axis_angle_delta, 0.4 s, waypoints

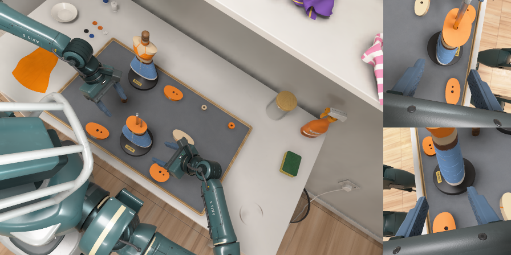R 321 -195 144, 4 75 -66, 100 -6 -1, 61. L 345 11 229, -1 -51 -86, -100 1 0, 67. Base. Camera 56 -276 1074, 40 4 -92, 52 -84 18

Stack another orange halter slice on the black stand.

right position: -3.2 -1.1 -7.1; rotation: 0.71 -0.05 -0.70 2.6
left position: 1.6 8.0 1.0; rotation: -0.11 -0.16 0.98 0.4
base: 0.0 0.0 0.0
